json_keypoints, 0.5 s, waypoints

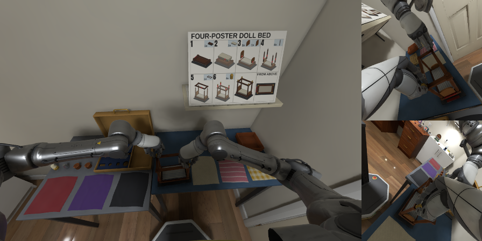R 406 -64 207, 6 -7 -100, -13 99 -8, 5, tips 16 37 134, 26 59 135, 6 59 135, -11 46 60. L 468 100 206, 1 -2 -100, -17 99 -2, 5, tips 17 -39 134, 26 -60 136, 6 -61 135, -11 -54 132. Base. Head -4 45. Camera 136 -5 784, 70 -5 -71, -7 -100 0
{"right": {"points": [398.3, -55.4, 326.8, 407.6, -76.8, 208.4, 404.2, -51.7, 206.3], "thumb": [16.4, 37.3, 133.8], "index": [25.9, 59.2, 135.2], "middle": [6.4, 58.6, 134.9], "ring": [-10.8, 46.2, 60.5]}, "left": {"points": [466.7, 102.3, 326.2, 466.0, 112.0, 206.0, 470.2, 87.6, 206.6], "thumb": [16.7, -39.3, 134.3], "index": [25.6, -59.8, 135.7], "middle": [6.2, -60.7, 135.1], "ring": [-10.9, -53.8, 131.6]}, "base": [0.0, 0.0, 0.000], "head": [-0.069, 0.785]}

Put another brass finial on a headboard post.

{"right": {"points": [397.4, -55.9, 322.0, 406.3, -74.6, 203.4, 403.6, -54.8, 201.8], "thumb": [12.4, 44.4, 131.3], "index": [24.7, 54.4, 133.5], "middle": [6.3, 57.2, 134.5], "ring": [-10.8, 46.4, 61.2]}, "left": {"points": [466.9, 102.3, 322.3, 466.7, 109.6, 202.1, 470.1, 89.9, 202.5], "thumb": [17.7, -49.2, 131.3], "index": [23.6, -52.6, 133.6], "middle": [6.2, -57.6, 134.1], "ring": [-11.0, -53.8, 131.6]}, "base": [-0.1, 0.0, 0.000]}
